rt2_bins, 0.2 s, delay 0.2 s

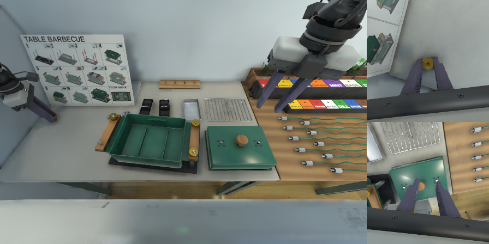R 399 -250 1013, 0 0 -100, -36 -93 0, 38. L 508 609 814, 0 0 -100, -87 -50 0, 25. Base. Head 0 55. Camera 142 0 1295, 57 0 -82, 0 -100 0

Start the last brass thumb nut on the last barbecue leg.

0 128 128 128 128 128 128 178 117 107 145 128 128 164 255 128 128 128 128 128
